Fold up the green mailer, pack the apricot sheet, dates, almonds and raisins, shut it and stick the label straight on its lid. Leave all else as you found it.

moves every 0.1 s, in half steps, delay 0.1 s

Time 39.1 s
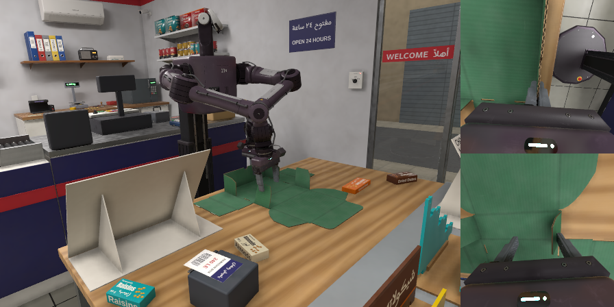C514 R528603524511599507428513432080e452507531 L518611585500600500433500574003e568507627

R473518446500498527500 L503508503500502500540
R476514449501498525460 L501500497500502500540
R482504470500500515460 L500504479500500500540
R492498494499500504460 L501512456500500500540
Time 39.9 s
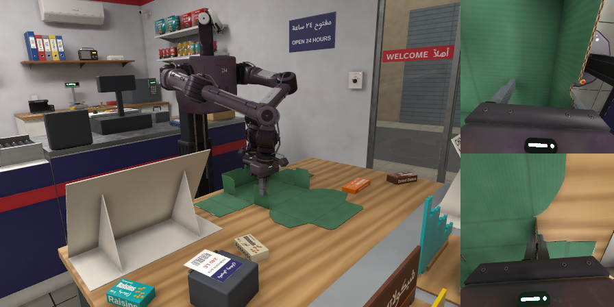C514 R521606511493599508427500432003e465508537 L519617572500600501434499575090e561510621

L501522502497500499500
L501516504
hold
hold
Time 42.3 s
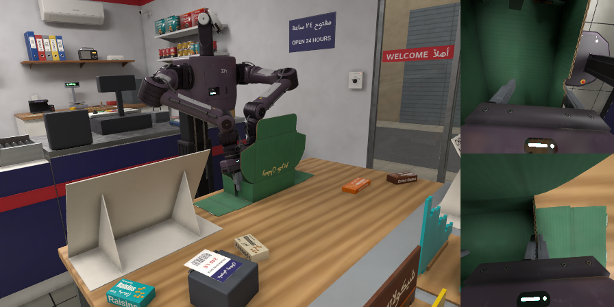C514 R501610534519596479426499432003e425508527 L519606573500600499433501574089e563505621

L561430554500466506500
Re506502500 L591472570499452509463e576488608
L605494580497444511500e572496629
L605496580497442511500
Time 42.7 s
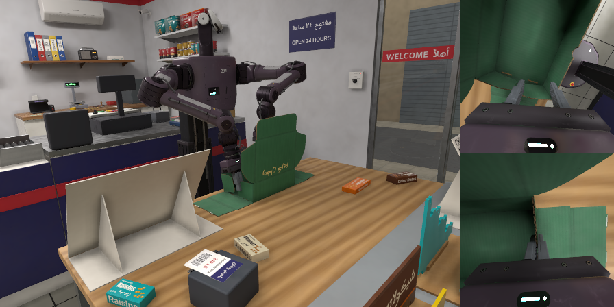C514 R501610534519596478426499432002e425508527 L534593585496600497414498552046e577498638

L602498577497442509500
L601502575497442511500
L601516569498436515500
L599530561500430521500e499514603
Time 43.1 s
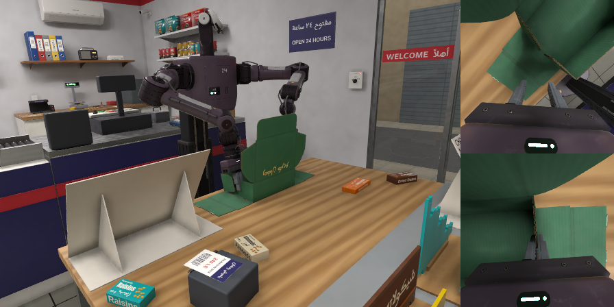C514 R501610534519596479427499432002e425508527 L558594601489599491401489509044e587499669

L599542555501426525500e493514580
L596550552500426525500e491520564
L585562545499434523500
L572566536500444521500
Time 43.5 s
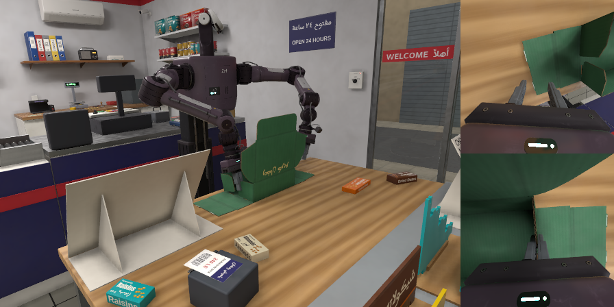C514 R501610534519596479427499432002e425508527 L579604613477596482415472455044e586502690

L541544523502466512500
L511514507
hold
hold
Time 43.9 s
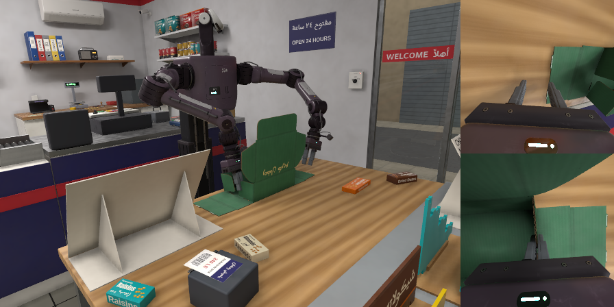C514 R501610535519596479427499432002e425508527 L587612617474594478429466439044e585506692

hold
hold
R494504500510498491500
R492504496517498482500 L494500495
R492502496515500487500 L480510483
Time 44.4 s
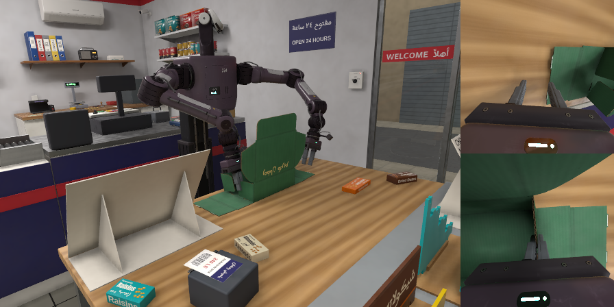C514 R501610534524596483427505431002e418508528 L587612616474594478428466439044e585506692

L468518472
L468500472
L471470475
R500504506499498504500 L460434464497500503500
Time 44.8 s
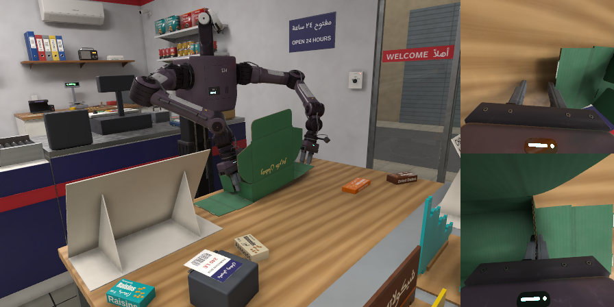C514 R500610533527595486427510432002e417508528 L582614612474594478428466439043e585508689

R504504511496496508500 L445414452494500506515e505476494
R506504513494496508500 L439418446492502507500e506478486
R505502511496496508500 L437434444494502506530
R503502510500498506500 L434454443494500508500
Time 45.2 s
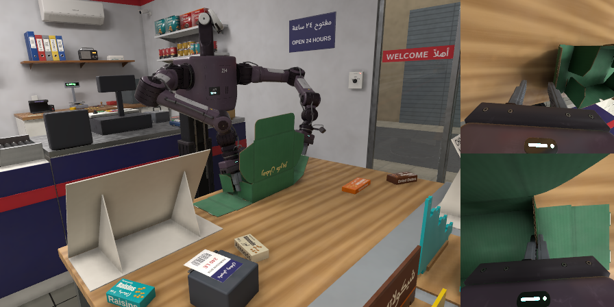C514 R500610534520596479426501432003e423508527 L573598603471592475429462440048e586504689

L434472443494500508500
R500502506501496502500 L435492447494500506500
L441510451494500506500
L452526460492500509500e501518462
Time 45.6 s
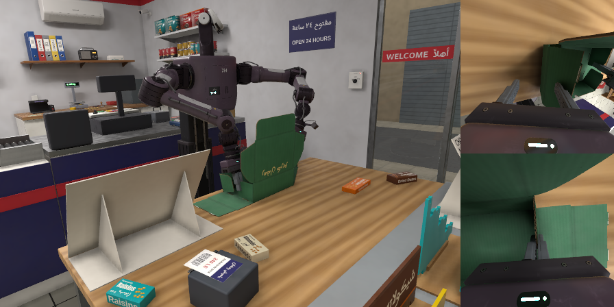C514 R501610534518596479426499432003e425508527 L557592590466589470432455442074e586506680

L463536468490500509494
L466524471489500512500
L464510471491500511486
L463500470496500501500
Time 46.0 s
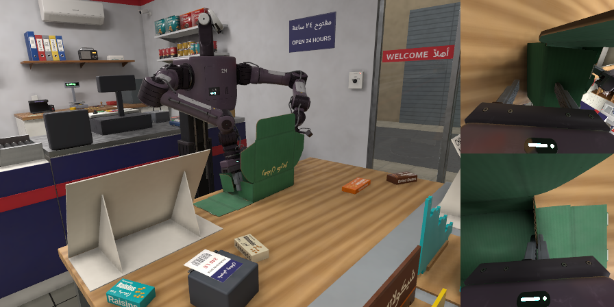C514 R501610534518596479426499432002e425509527 L549598583459584464436445446069e586511676

L466502471508500491500
L474514479522502476500
L486524488531502465500
L492530494532500463500
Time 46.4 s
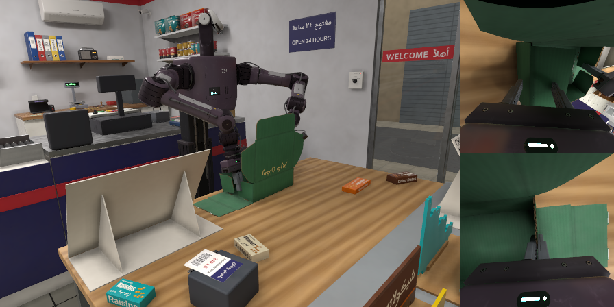C514 R501610534518596479426499432003e425509527 L543599578465589470432454443060e585511667

L494540500533500465500e466494385
L496552501533500465500e455500382
L497566503533500465460
R501502496500500500500 L503504497501500502500 B500500500
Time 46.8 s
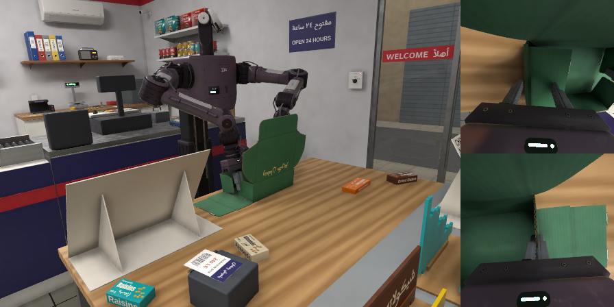C514 R501609534518596478426499433003e426508527 L542599577485598486425480437059e581507649

hold
hold
L502506506503498495506
hold
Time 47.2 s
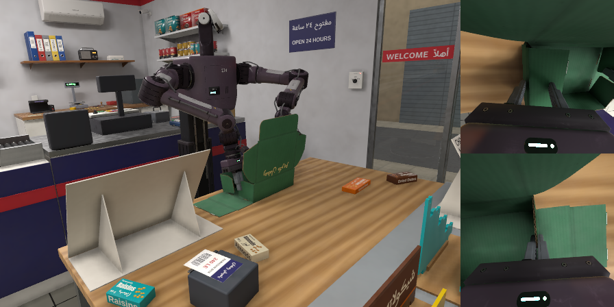C514 R501609533518596478426499433003e425508527 L543598576483598486426478437038e582507650

hold
L491512499501504497500
hold
hold
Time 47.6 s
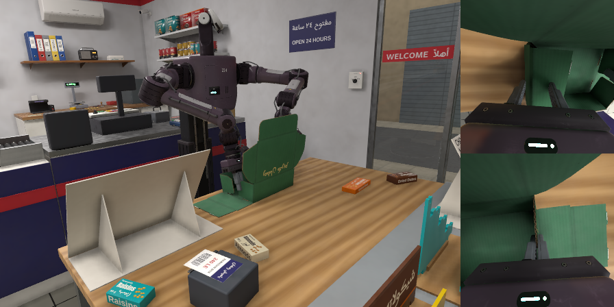C514 R501609533518596478425499433002e425508527 L543599576484598486425479437058e582507650

hold
L499502509487498512512
L498500515475496527500
R499506504 L502496518470496530500
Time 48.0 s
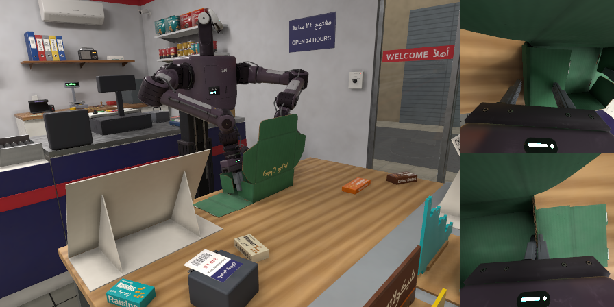C514 R501609533519596478426499433002e425508527 L542599576481597483426474438070e583508653

R498510507 L503494516471496528500e509516589
R495512506 L501496510483498518500e503506551
R494514506 L499498504494500506500
R494516506 L499500498
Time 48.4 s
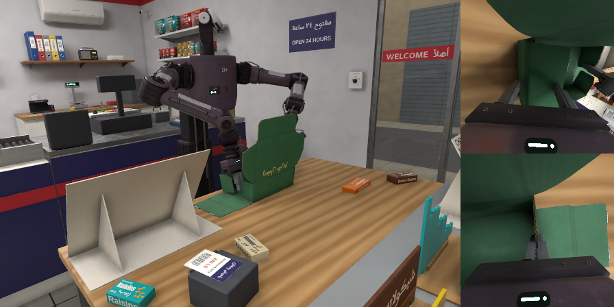C514 R501610534519595477425499433003e425508527 L543598579463586464436449443070e586511671

R494516506 L499500498
L497498497
L491496492
L489494491
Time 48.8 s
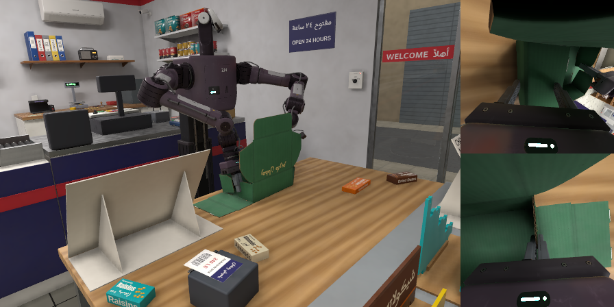C514 R501611534520595477426499433003e425509527 L542598579463586464436448443070e586512671

L489494491
hold
R499508503
hold
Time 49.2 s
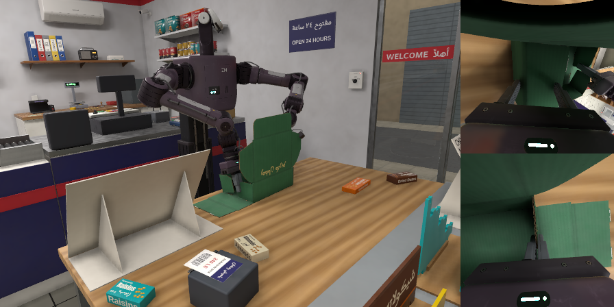C514 R501611534520595477426499433002e425509527 L541597577463586464436448443070e585512670

hold
hold
L501500502503498497490
L503502503505498496500
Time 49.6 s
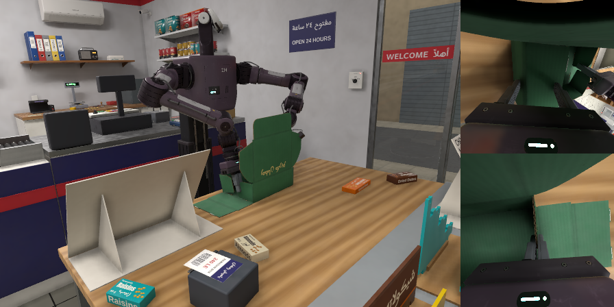C514 R501611534520595477426499433002e425509527 L541597577464586465436450442070e585512669

L503504503507498496500
L503506503510498493500
L501512502516498484500
L498516501522500476493
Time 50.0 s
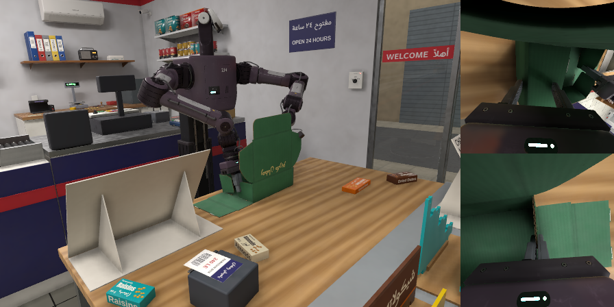C514 R501611534520595477426499433002e425509527 L541598577470591471434458438060e585511664

L499520503525500473500
L501522502527500473496e478488415
L501528504526500475500e471492413
L501534504523500478500
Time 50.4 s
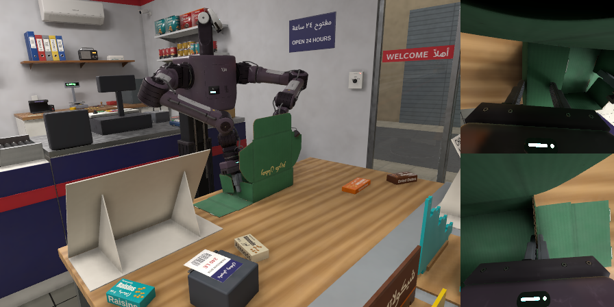C514 R501611534519596478426499433002e425509527 L541599577485598485429479433052e582508652

L502536506516500484500
hold
hold
hold
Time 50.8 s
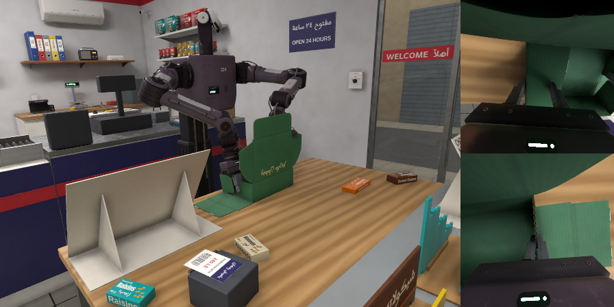C514 R501611534519596478425499433002e425509527 L541599577491599491427487432051e579506645

hold
hold
hold
hold
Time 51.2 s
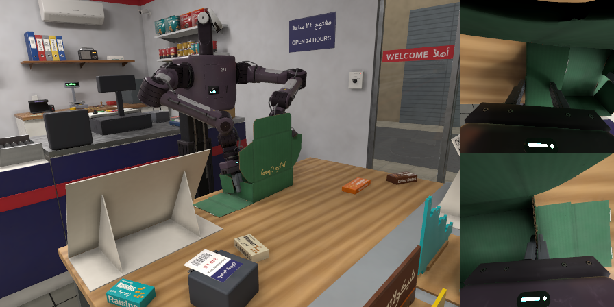C514 R501611534519595477425499433002e425509527 L541599577491599491427487433051e579507644

hold
hold
L501530504
hold
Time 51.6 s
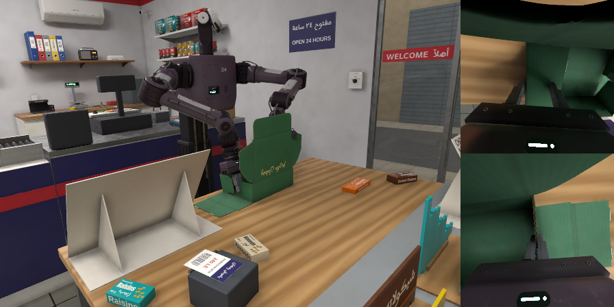C514 R501611534519595477426499433002e425509527 L541600577491599491427488433051e579507644

hold
hold
hold
hold
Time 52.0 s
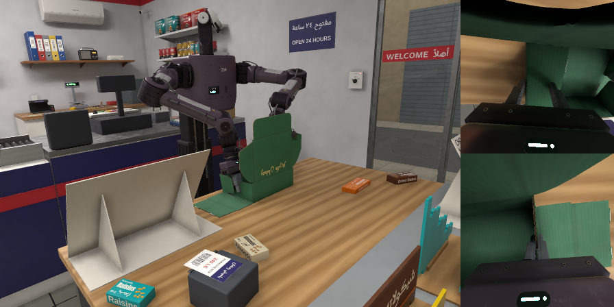C514 R501611534520595477426499433002e425509527 L541600577492599492427488433051e579507644

hold
hold
hold
hold
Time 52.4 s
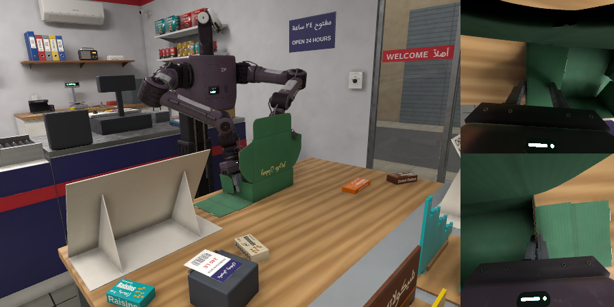C514 R501612534520595477426499433002e425509527 L541600577492599492427489433051e579507644

hold
hold
hold
hold
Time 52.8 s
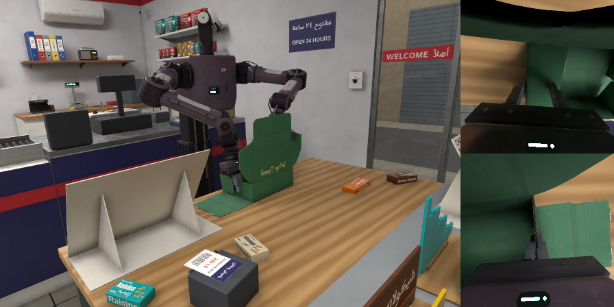C514 R501612534520595477426499433002e425509527 L541601577492599493427489432051e579507643

hold
hold
hold
hold
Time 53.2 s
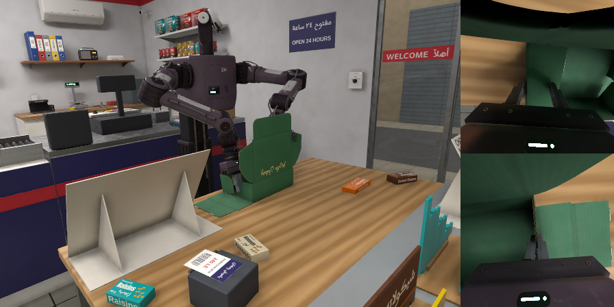C514 R501612534520595477426499433002e425509527 L541602577493599493427490432051e579508643

hold
hold
hold
L499512503505500494500
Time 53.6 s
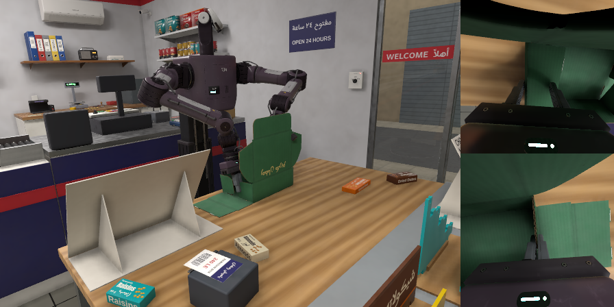C514 R501612534520595478426499433002e425509527 L541603577493600493427491432051e578508643

L499522503508500491500
L499526503508500493500
L499528504505500496460
L505532511505500496460
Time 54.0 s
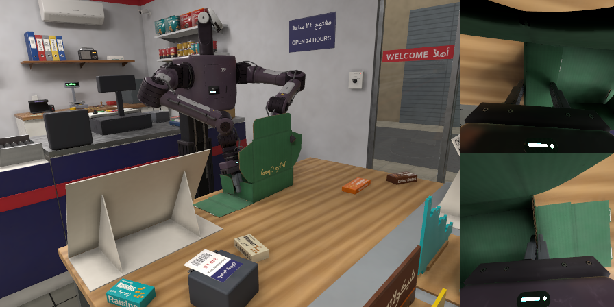C514 R501612534520595478426499433002e425509527 L541605577498600498427497432053e576509639

L512536517506500494460
L517540522512500490500
L521544527518500484500
L520542525515500487490
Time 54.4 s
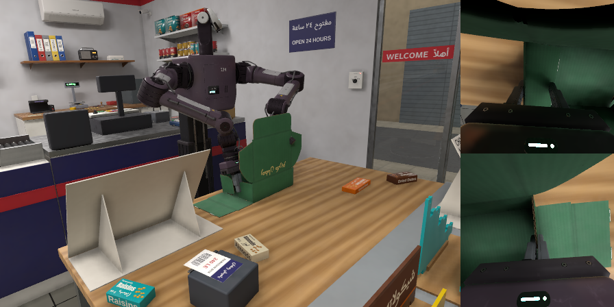C514 R500612534520595478426500433002e425509527 L542607578501600500427500431048e575509637

L518538524512500490490
L517538522510500491490
L517536522508500493490
L518536524499500503500
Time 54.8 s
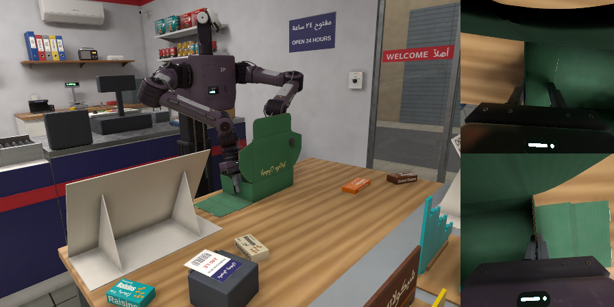C514 R500612534520595478426500433002e425509527 L542608578502600501427502431045e574510636

L518534524490500514500
L518532524486500517490e527512559
L515528521488500514460
L512524517494500506490
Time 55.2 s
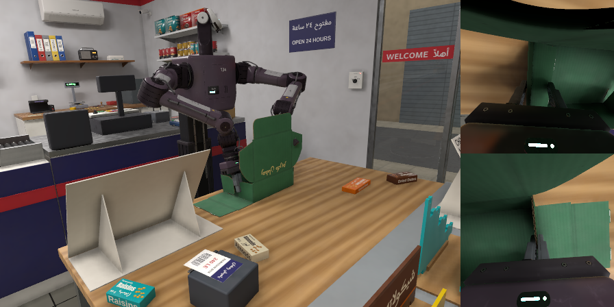C514 R501612535519596478426500432003e425509527 L543609578489599488428484432042e579511646

L509522516504500499490
L509522516513500490490
L510522518519500481490
L510522518521500481490
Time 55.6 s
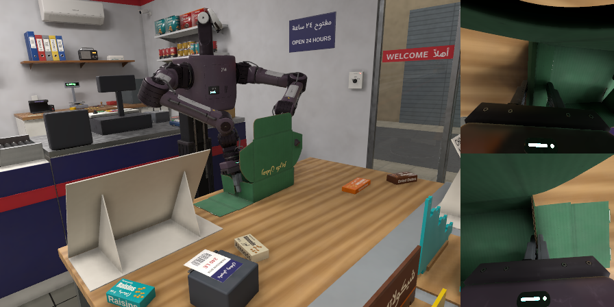C514 R501612535519596478426500432002e425509527 L543609579490599489428485432039e580511649

L510522518519500481490
L509520516515502487490
L507520517510502493490
L507520517507500496490
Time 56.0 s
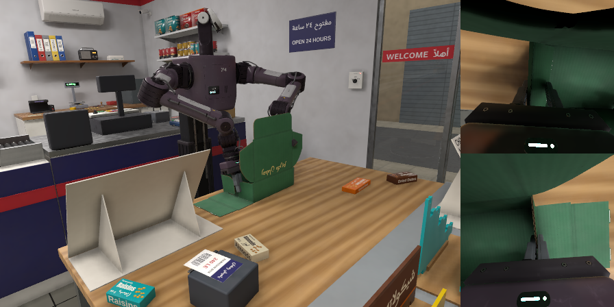C514 R501612535519596478426500432002e425509527 L544609579498600498427497431034e577511641

L507518515505500496490
L507518515
hold
hold
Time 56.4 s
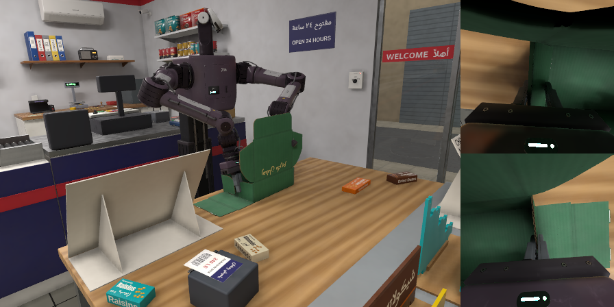C514 R501612535519596478426500432002e425509527 L544610579499600498427498431031e576511640

L504516513504502499490
hold
L504514511504502499490
L504512511504502499490
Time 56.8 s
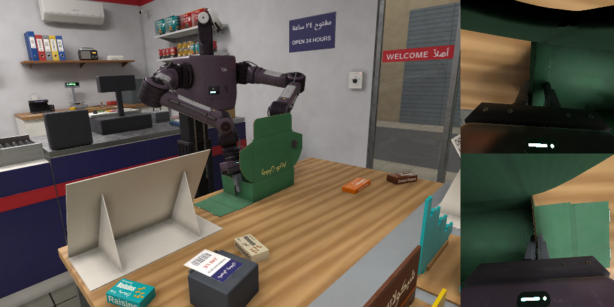C514 R501612535519596478426500432002e425509527 L544611580500600499427499431027e576511640

L501510510502500499490
L501510510502500499490
L500508508503502501490
L500508508503502501490
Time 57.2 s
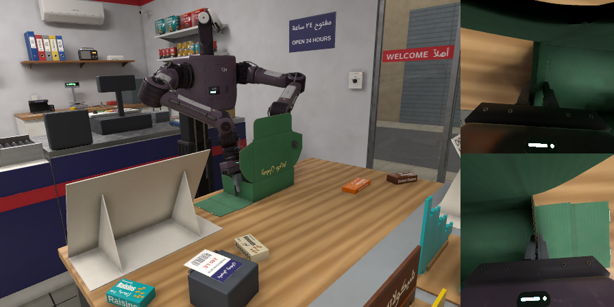C514 R501612535519596478426500432002e425509527 L545611580500600498428499431022e576511640

L498506507502502499490
L498506507502502499490
L497506505502500499490
L497506505502500499491
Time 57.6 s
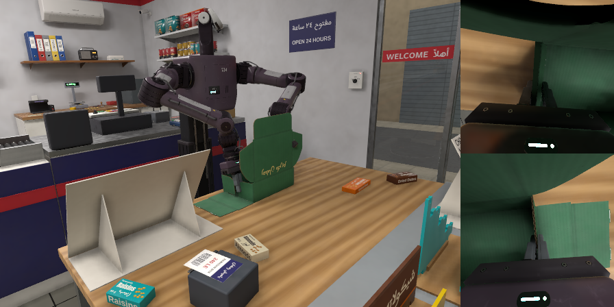C514 R501612535519596478426500433002e425509527 L545611581500600499427499431018e576511641

L495504504503502501491
L495504504503502501492
L494504500500502500494
L494504500500502500494
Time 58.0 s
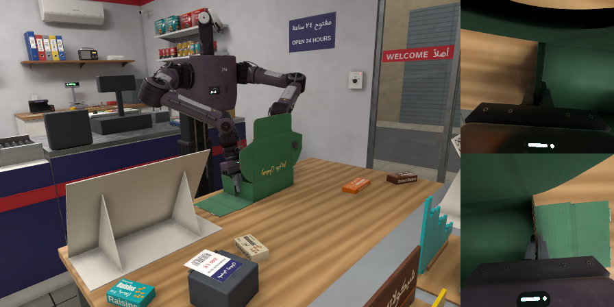C514 R501612535519596478426500433002e425509527 L545611581500600499427500431011e576511640

L494504500501500502495
L494504500499500503495
L494504502495502506500
L494504502491502511500
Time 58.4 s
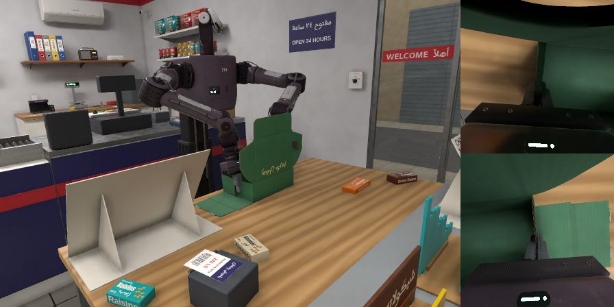C514 R501612535519596478426500433002e425509527 L546612581500600499427499431009e577511641

L492504502483502520500
L492502500478502524500
L492502502483502518494
L495504504493502511493
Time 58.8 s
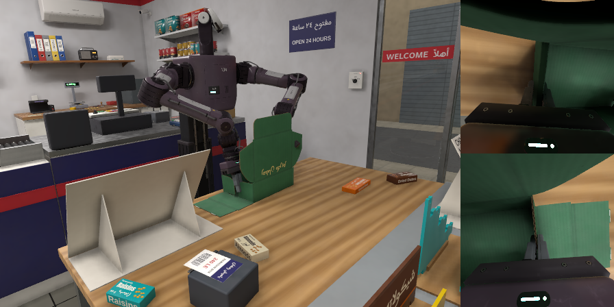C514 R501612535519596479426500432002e425509527 L545611581491599490428487432015e580512649

L495504504504502499493e496496487
L497504505510502493493e487492466
L495504506510502493494
L495502504508502493494
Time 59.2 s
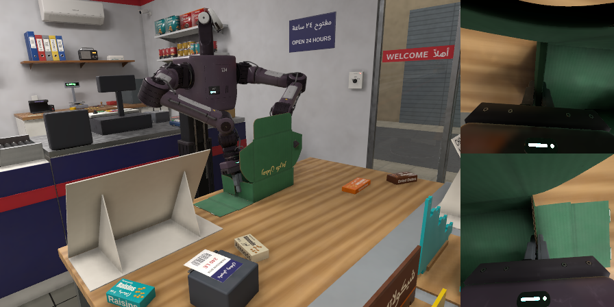C514 R501612535519596479426500432002e425509527 L545612581499600498427498431010e577511642

L497502503503502497495
hold
hold
hold
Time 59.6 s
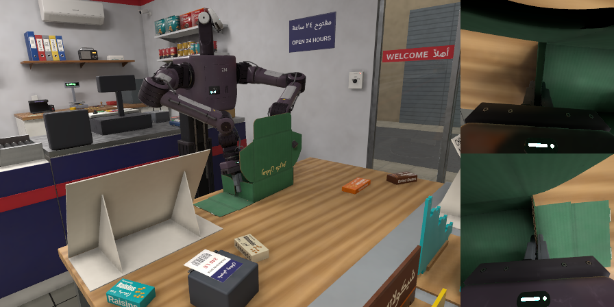C514 R501612535519596478426500433002e425509527 L545612582500600500427500431008e576511640

hold
R497506499 L498502501497502490510
L502502499495502478506
L504502501495500470500
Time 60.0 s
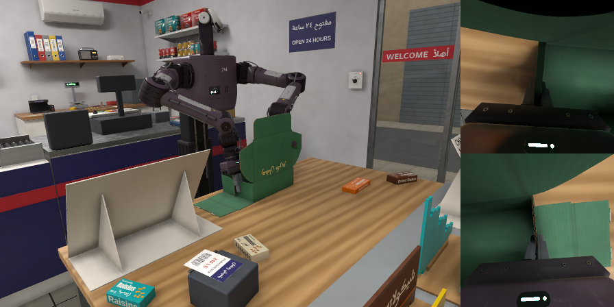C514 R501612535519596479426500433002e425509527 L546612581506600498428503431009e576511640

L506504500494500466500
L507506496484500463500
L509510495474500464500e492522494
L504516499481500479500e495530504
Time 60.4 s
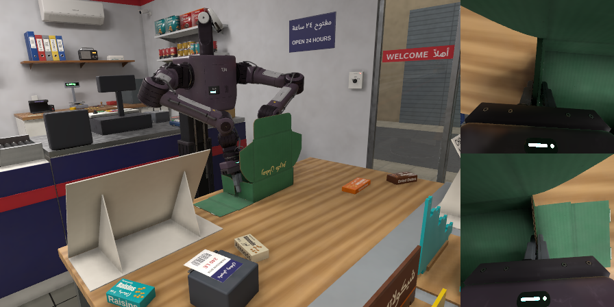C514 R501612535519596479426500432002e425509527 L547612580530594485430511430017e574513636

L501524504493500492500
L501530504
L501530504e492526502
L501532504e494532506
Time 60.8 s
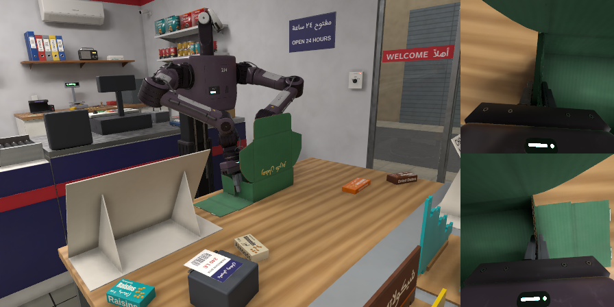C514 R501612535519596479426500433002e425509527 L548615580533593481430511430017e573515637

L503538503e491534505
L503536503
hold
hold
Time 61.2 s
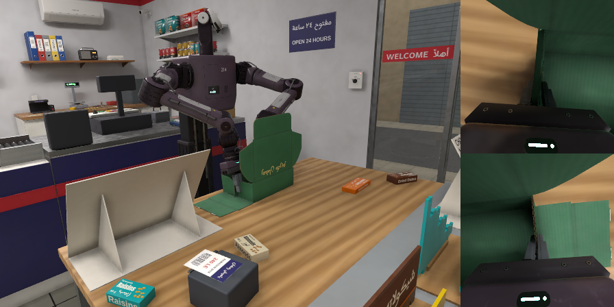C514 R501612535519596479426500433002e426509527 L547616581531593483430511430017e573519639

hold
hold
hold
hold
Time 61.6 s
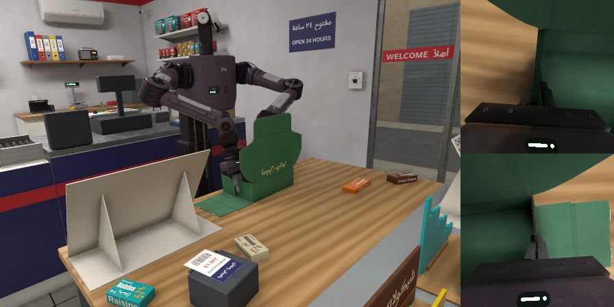C514 R501612535519596479426500433002e426509527 L547617581531594483430511430017e573519639

hold
hold
hold
hold
hold
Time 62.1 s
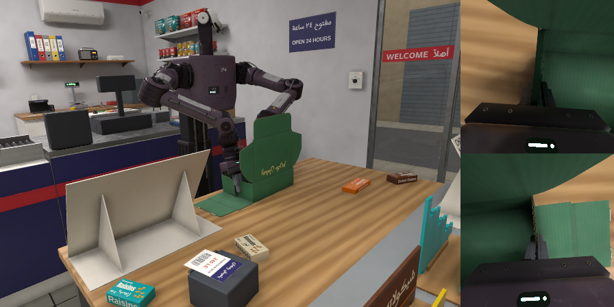C514 R501612535519596479426500433002e426509527 L547617581531594483430511430017e573519639

hold
hold
hold
hold
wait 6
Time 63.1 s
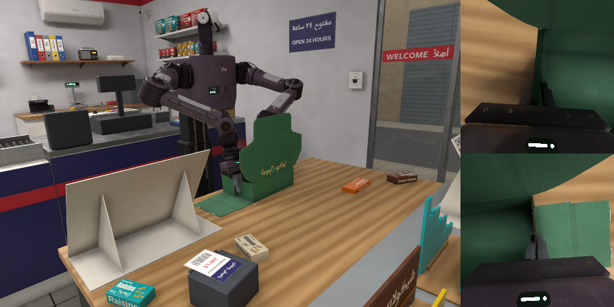C514 R501612535519596478426500433002e425509527 L547617581531594483430511430017e573519639

hold
hold
hold
R497506499501500502540
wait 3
